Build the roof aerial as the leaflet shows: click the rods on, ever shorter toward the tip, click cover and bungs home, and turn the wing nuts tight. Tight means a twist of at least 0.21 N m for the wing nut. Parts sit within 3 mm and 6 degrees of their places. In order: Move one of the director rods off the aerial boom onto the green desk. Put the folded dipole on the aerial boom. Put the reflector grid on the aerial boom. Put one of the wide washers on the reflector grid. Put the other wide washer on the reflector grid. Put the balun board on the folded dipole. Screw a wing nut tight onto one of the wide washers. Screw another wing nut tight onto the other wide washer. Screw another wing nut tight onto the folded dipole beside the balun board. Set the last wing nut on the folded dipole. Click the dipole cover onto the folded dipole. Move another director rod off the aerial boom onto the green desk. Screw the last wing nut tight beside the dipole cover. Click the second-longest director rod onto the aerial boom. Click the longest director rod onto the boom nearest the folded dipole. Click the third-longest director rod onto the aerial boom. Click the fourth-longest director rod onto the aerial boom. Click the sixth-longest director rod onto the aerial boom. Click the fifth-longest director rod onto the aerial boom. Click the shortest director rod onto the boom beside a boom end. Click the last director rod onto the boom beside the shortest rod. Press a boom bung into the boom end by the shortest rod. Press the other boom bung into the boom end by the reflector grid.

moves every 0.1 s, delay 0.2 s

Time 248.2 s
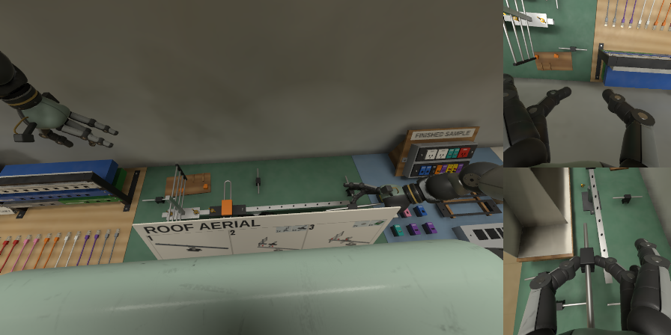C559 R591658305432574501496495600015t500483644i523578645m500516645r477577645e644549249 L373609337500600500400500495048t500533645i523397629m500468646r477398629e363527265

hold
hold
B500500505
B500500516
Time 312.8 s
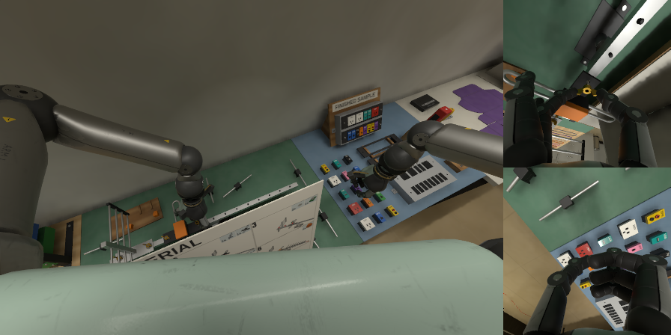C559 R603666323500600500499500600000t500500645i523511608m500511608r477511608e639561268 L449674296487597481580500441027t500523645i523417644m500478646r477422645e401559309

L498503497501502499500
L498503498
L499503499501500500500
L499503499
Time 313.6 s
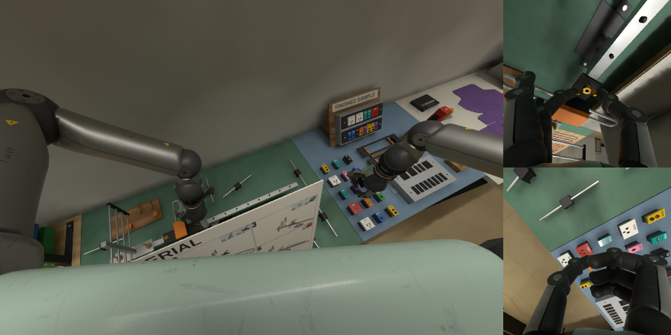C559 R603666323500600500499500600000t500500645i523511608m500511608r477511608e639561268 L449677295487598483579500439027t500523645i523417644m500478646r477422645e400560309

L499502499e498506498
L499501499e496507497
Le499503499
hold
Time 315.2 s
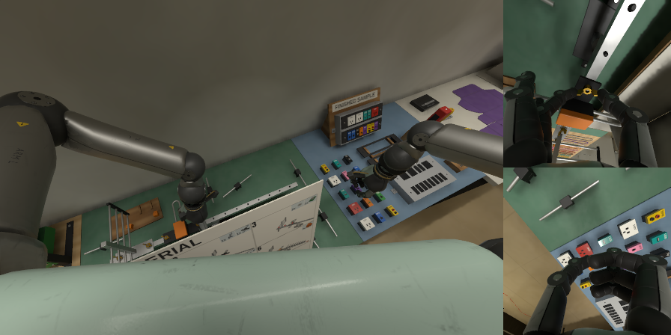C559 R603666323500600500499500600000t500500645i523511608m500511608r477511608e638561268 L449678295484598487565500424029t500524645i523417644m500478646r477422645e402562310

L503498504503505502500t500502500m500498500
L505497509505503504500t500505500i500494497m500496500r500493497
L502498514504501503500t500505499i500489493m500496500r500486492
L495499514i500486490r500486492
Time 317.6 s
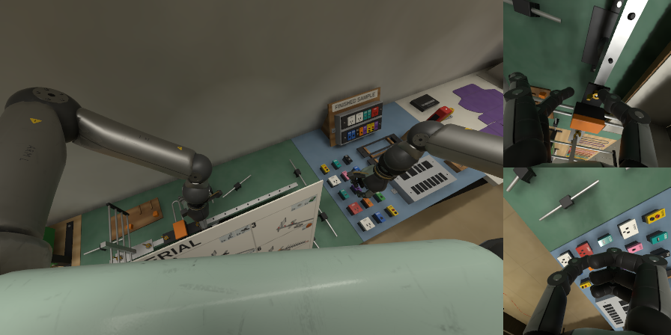C559 R602666323500600500499500600000t500500645i523511608m500511608r477511608e638561268 L448678299479598495556507417036t500526644i523407637m500472646r477397629e407562311

L481499502
L484498509
L490497515t500498500
L498498517
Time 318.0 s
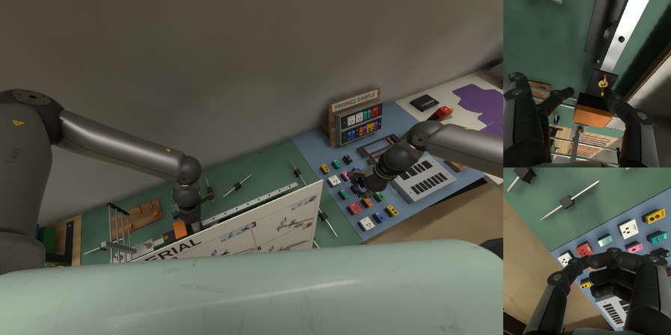C559 R602666323500600500499500600000t500500645i523511608m500511608r477511608e639561269 L442678298479598494556507417044t500534646i523407637m500472646r477397629e401561309

L506499516t500495499
L511499513t500494499
L516500507t500494499
L518502499
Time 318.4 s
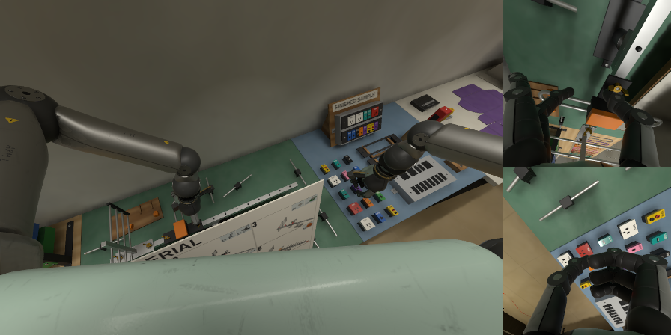C559 R603666323500600500499500600000t500500645i523511608m500511608r477511608e639561269 L442677305478597494555507417043t500532645i523407637m500472646r477397629e401559309

L516502491
L512502486
L505502482t500502500e506504502
L498502480t500504500e500502500
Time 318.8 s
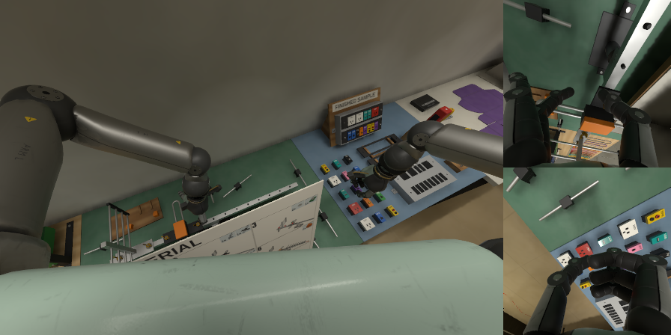C559 R603666323500600500499500600000t500500645i523511608m500511608r477511608e639561268 L448678304479598494555507417036t500526644i523407637m500472646r477397629e406561311

L490501483t500505501
L484499487t500506501
L480499493t500505501
L480498501t500503501
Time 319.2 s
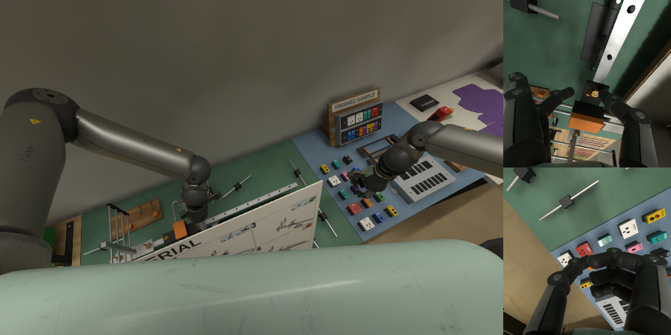C559 R602666323500600500499500600000t500500645i523511608m500511608r477511608e638561268 L447678298479598494556507417038t500528644i523407637m500472646r477397629e406562311

L484498509
L489498514t500499500
L496498516t500497500
L504499517t500496499
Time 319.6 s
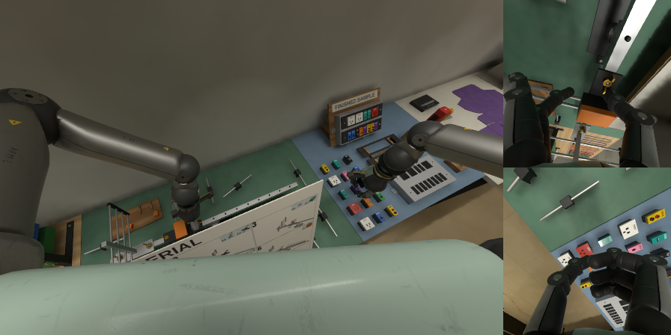C559 R603666323500600500499500600000t500500645i523511608m500511608r477511608e639561269 L441678300479598494556507417044t500534646i523407637m500472646r477397629e401560309

L511499513t500495499
L516500508t500494499
L518501501
L517502493t500498500
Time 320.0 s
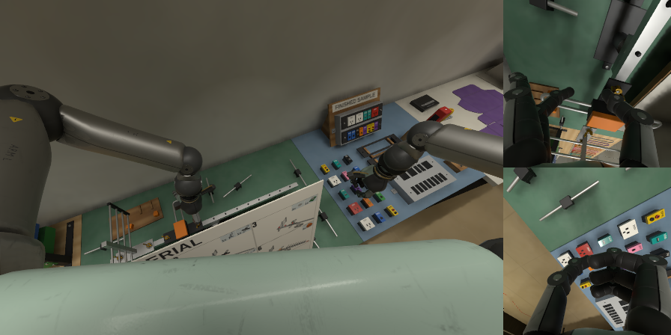C559 R603666323500600500499500600000t500500645i523511608m500511608r477511608e639561269 L443678306479597494555507417041t500531645i523407637m500472646r477397629e402559310

L513502486
L507502482t500502500
L498502481
L491501482t500504501
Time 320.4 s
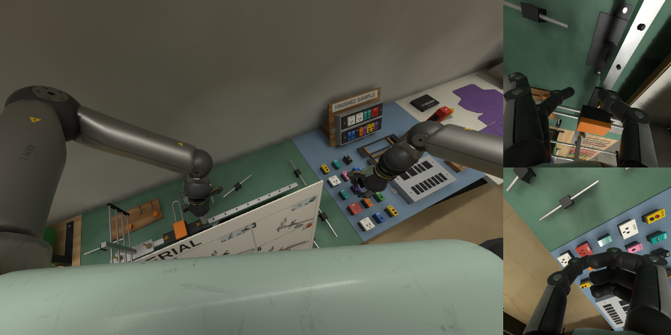C559 R603666323500600500499500600000t500500645i523511608m500511608r477511608e638561268 L449678303479598494555507417035t500525644i523407637m500472646r477397629e407561312

L485500486t500505501
L481499491t500506501
L480498499t500504501
L482498507
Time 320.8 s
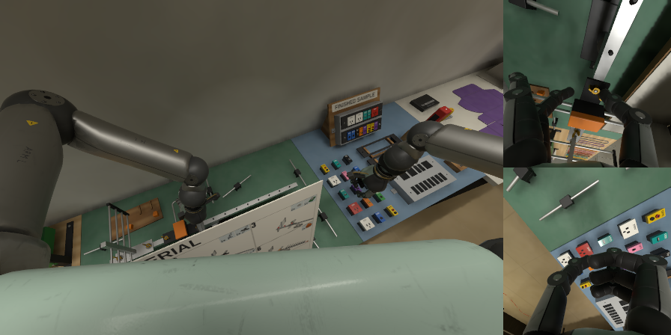C559 R602666323500600500499500600000t500500645i523511608m500511608r477511608e638561268 L446679297479598494556507417039t500529645i523407637m500472646r477397629e405562311

L488498514
L495498517t500497500
L503499517t500496499
L509499514t500495499
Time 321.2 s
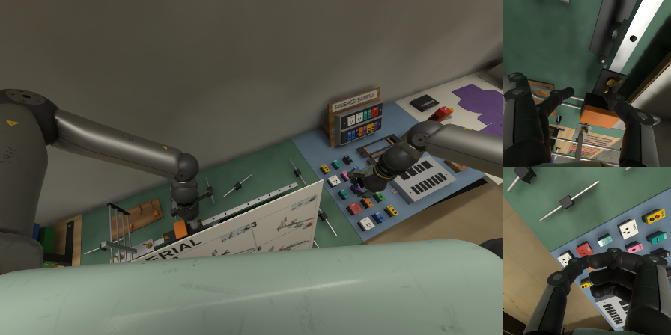C559 R603666323500600500499500600000t500500645i523511608m500511608r477511608e639561269 L441678301479598494556507417044t500534646i523407637m500472646r477397629e400560309

L515500509t500494499
L518501502
L518502494
L515502488e515503506
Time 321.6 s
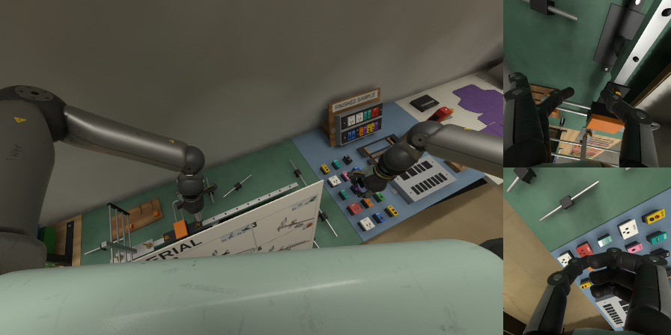C559 R603666323500600500499500600000t500500645i523511608m500511608r477511608e639561268 L445678306479598494555507417039t500529645i523407637m500472646r477397629e403560310

L507502483
L500501481t500503500
L497500486t500504500
Lt500505500
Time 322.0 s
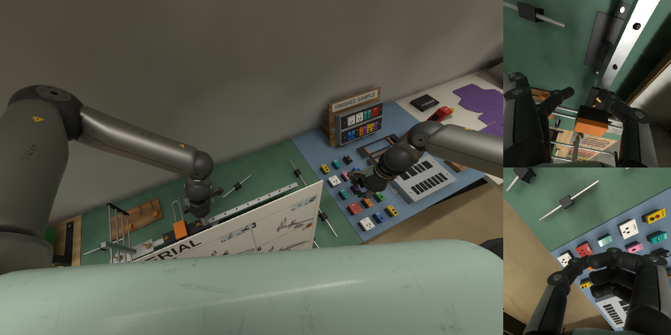C559 R602666323500600500499500600000t500500645i523511608m500511608r477511608e638561268 L449679301479598494555507417036t500526644i523407637m500472646r477397629e408561312

L498500497t500505501
Lt500505501
Lt500505501
hold
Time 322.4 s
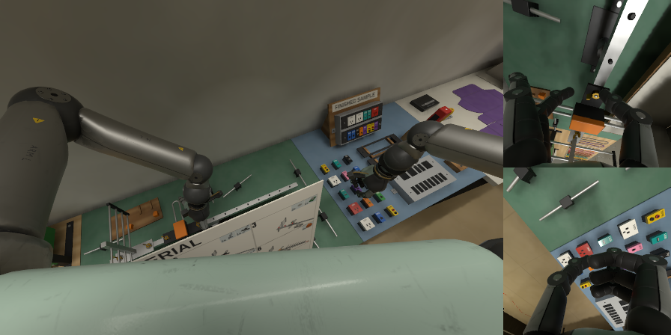C559 R603666323500600500499500600000t500500645i523511608m500511608r477511608e639561268 L449679300479598494556507417038t500528644i523407637m500472646r477397629e408562312

L497500496
L495500496t500503501
L493500496
L490499497
L488499498
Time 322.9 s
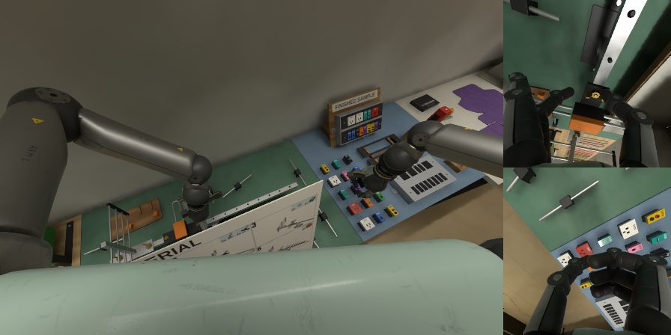C559 R602666323500600500499500600000t500500645i523511608m500511608r477511608e638561268 L449679299479598494556507417041t500530645i523407637m500472646r477397629e407562312

L489500498
L496501495t500498500
L503501493
L504500495t500496500
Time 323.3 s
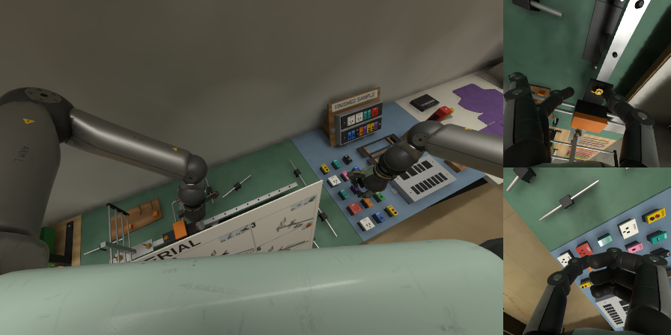C559 R602666323500600500499500600000t500500645i523511608m500511608r477511608e638561268 L446678299480598494556507418044t500534646i523407637m500472646r477397629e404561310

L501500498500501500500t500497500
L495500501
L489499503
L485499504t500498499
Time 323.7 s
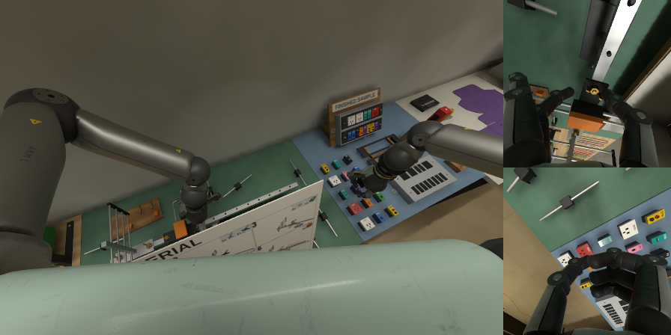C559 R602666323500600500499500600000t500500645i523511608m500511608r477511608e639561268 L448679298479598494556507417041t500531646i523407637m500472646r477397629e407562311

L483500505t500495498
L483500506t500492498
L483499507t500488498
Lt500484498
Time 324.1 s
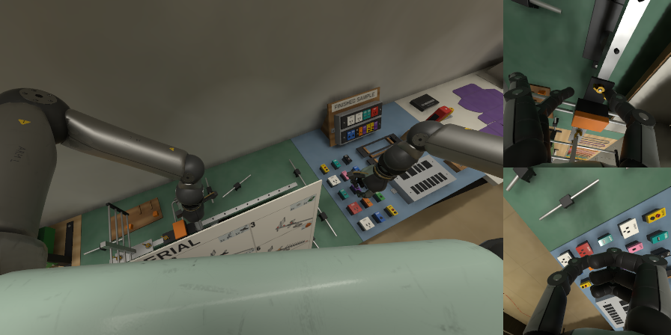C559 R602666323500600500499500600000t500500645i523511608m500511608r477511608e638561269 L444679299480598494556506417048t500538646i523407637m500472646r477397629e402561310

L488500504t500479497
Lt500476497
Lt500473496
Lt500471495
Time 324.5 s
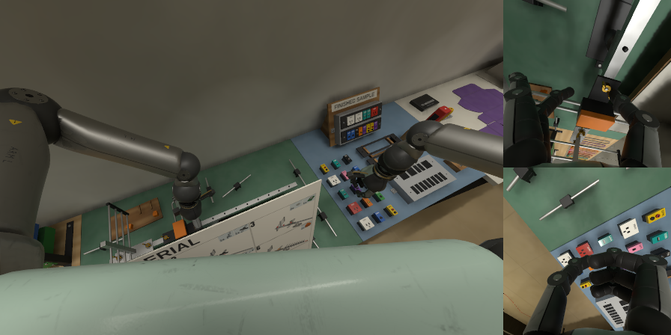C559 R602666323500600500499500600000t500500645i523511608m500511608r477511608e637561269 L442678301480598494557506418054t500543646i523407637m500472646r477397629e400560309

Lt500469494
Lt500467493
Lt500466492
Lt500464491
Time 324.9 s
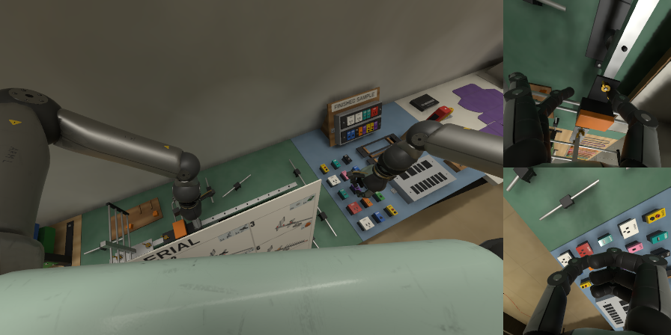C559 R602666323500600500499500600000t500500645i523511608m500511608r477511608e637561269 L442678301481598493557506418051t500541646i523407637m500472646r477397629e399560309

Lt500464490
Lt500463489
Lt500463489
Lt500464488
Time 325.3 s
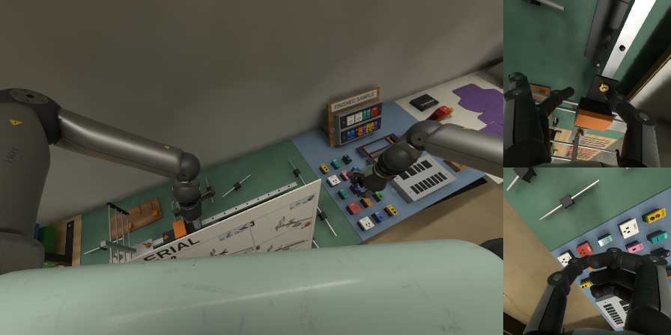C559 R602666323500600500499500600000t500500645i523511608m500511608r477511608e637561270 L442679300481598493557505418048t500538646i523407637m500472646r477397629e399560310

Lt500464488
hold
Rt500495502i500502505m500501505r500502505 Lt500464487
Rt500476507i500520526m500511523r500520527
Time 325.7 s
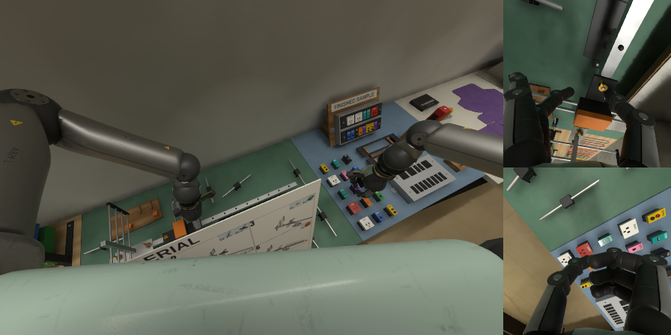C559 R601666324500600500499500600000t500500645i523511608m500511608r477511608e637561270 L443679300481598493556505418046t500536646i523407637m500472646r477397629e399561310

Rt500449507i500553536m500536537r500556535
Rt500435500i500581519m500553532r500578521
Rt500443495m500548517r500572497
Rt500462492i500540488r500543485
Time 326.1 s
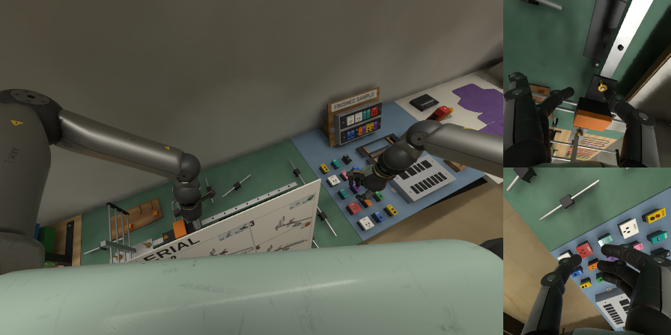C559 R601666324500600500499500600041t500472653i523541642m500531639r477542641e637561270 L443679300481598493556505418045t500535645i523407637m500472646r477397629e399561310

Ri500516490m500515498r500518489
Ri500509493r500507494
Ri500507495
L490499505
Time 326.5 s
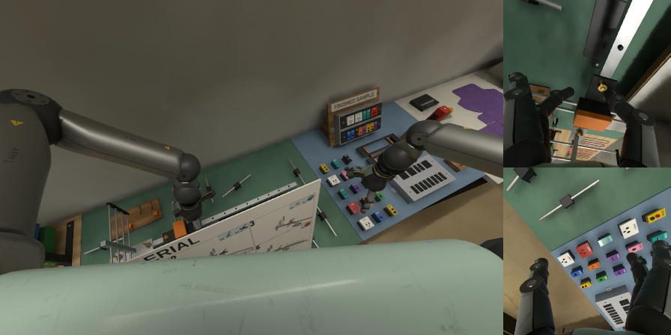C559 R601666324500600500499500600126t500426646i523597634m500571647r477601631e637561270 L443679300481598493556505417045t500535645i523407637m500472646r477397629e399561310

Ri500502498 L496499501
L500499498
L502498498
Ri500504497 L501495500
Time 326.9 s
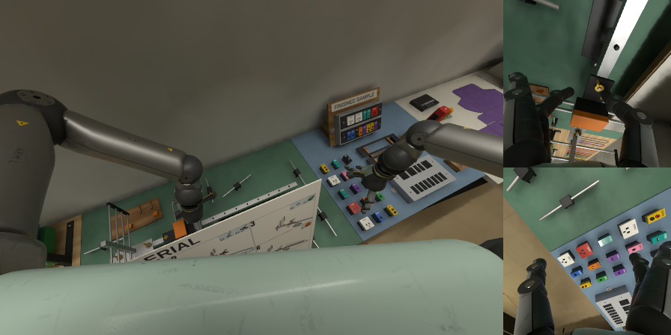C559 R602666324500600500499500600126t500424645i523602630m500574646r477602629e637561270 L444679298480598493556506417038t500528644i523407637m500472646r477397629e401561310

Ri500504497m500499500 L500493502t500478491
R498501498500499500500t500504500m500496500 L499490504t500482492
R494504496500497500500t500507500m500492500 L498485504t500487494
R491505495500494500500t500510500m500490500 L494480504500496500500t500494497
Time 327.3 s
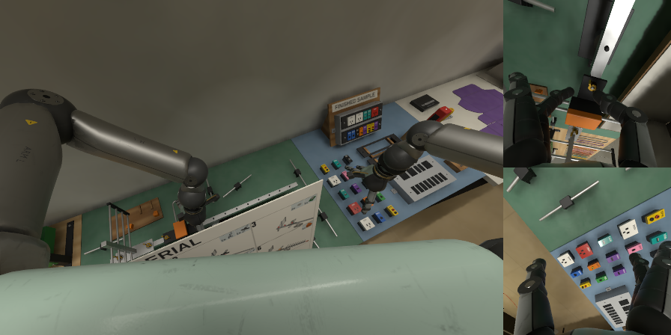C559 R602666323500600500499500600126t500424645i523602629m500573647r477603629e638561269 L447678297479598494556507417024t500514640i523407637m500472646r477397629e405562311

R490506495501490500500t500510499m500490500 L490476504500490499500t500512505
R491506494501485500500t500509499m500490500 L487475505501481499500t500521508
R492506494501482500500t500508500m500489500 L485478504500472499500t500521507
R492505495501481500500t500507500m500488500 L485481504500465499500
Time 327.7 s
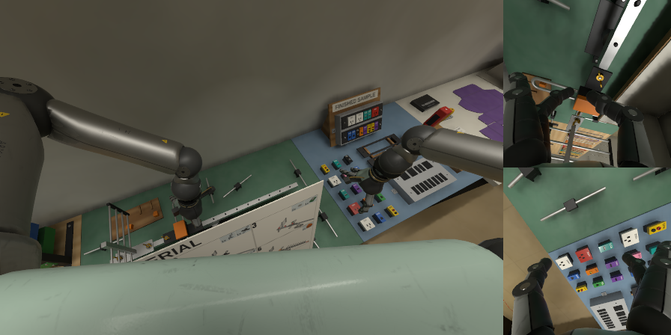C559 R599669321500600500487499599108t500435645i523601631m500561647r477603629e638562269 L444669298481598492564507423021t500511639i523407637m500472646r477397629e401556309

R493505495501481500500t500507500m500488500 L485483504501462498500t500508502
R493505495501481500500t500507500m500489500e500502501 L486485504501461498500e471491478
R493505496501481500500t500507500m500489500e498502504 L487487503501460499500
R493505496501481501500t500508500m500488500 L488487503501461499500
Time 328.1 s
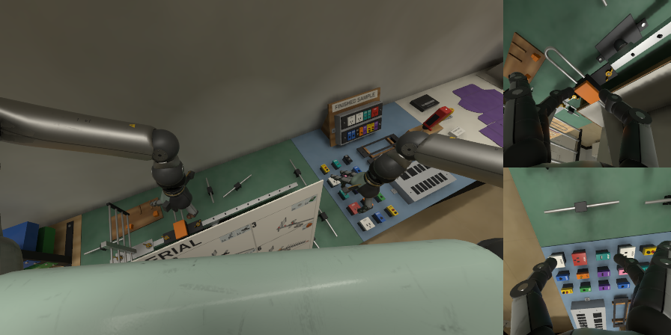C559 R597672320499600501460499591087t500443645i523601631m500548647r477603629e638563270 L438661301489598485594505466038t500528645i523407637m500472646r477397629e388551302

R493505495500481501500t500509500m500488500 L488487503502461499500
R493505495500481500500t500509500m500488500 L488488502502461500500
R493505496501481500500t500509500m500490500 L489488502501461500500
R493505496501481501500t500509500m500495500 L489487502501461500500
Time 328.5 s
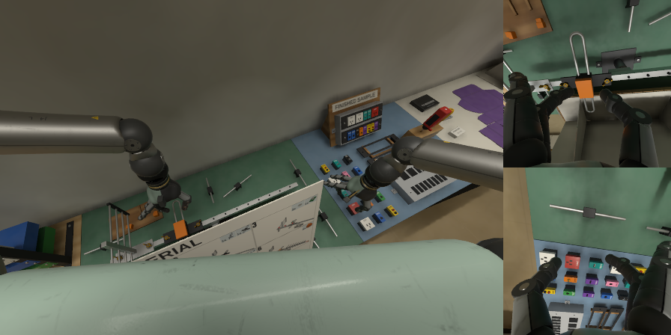C559 R594675318498600501435498576066t500451646i523601631m500535647r477603629e638564270 L434656303500599483597504525039t500529645i523407637m500472646r477397629e376548291

R494505496501481501500t500509500m500496500 L488487502501461500500
R494505495501481501500t500510500 L488487502501460501500e484496476
R494505495500481500500t500511500 L489488502501461501500e487497478
R494505496500481500500t500501499m500498499 L489487502501461501500e489499478
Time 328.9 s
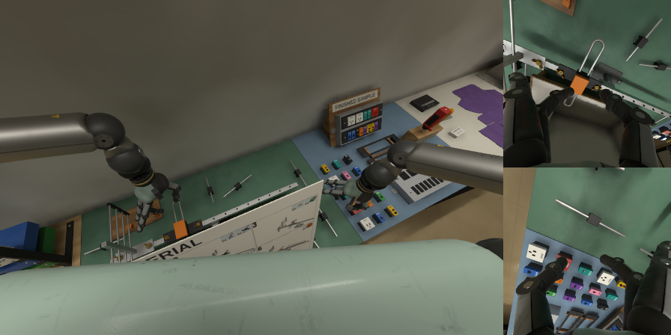C559 R591677317497600502416496554049t500461646i523601631m500527647r477603629e637565271 L429650304509599487566504575039t500529645i523407637m500472646r477397629e367548279

R493505496501481501500t500508498i500500499m500487497r500498502 L489487502501461501500e490498479
R493506495501481501500t500503499i500502498m500501500r500500501 L489488503501461502500
R494506495500481501500t500505500i500502498m500502501 L490488502501461502500
R494506496500481501500t500503500i500504496m500506501 L490487502500460501500
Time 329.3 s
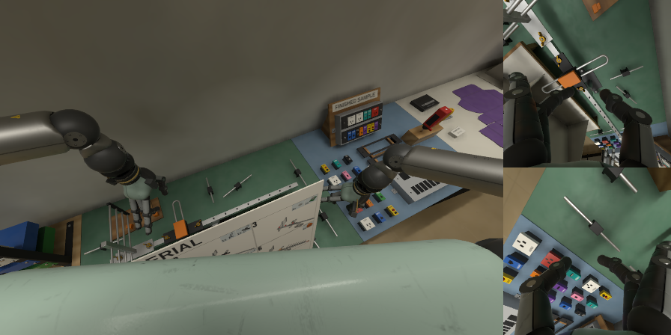C559 R588680315496600501404496528035t500468645i523600632m500521645r477602629e637567272 L425645306512599495513503599039t500529645i523407637m500472646r477397629e361547269

R494505497500481501500 L489487502500460501500
R494505497500481501500r500502498 L489487502500461502500
R494506496500481501500t500501500i500502498 L490487503499461502500e498496495
R494507496501481501500 L490487503499461501500e498494495
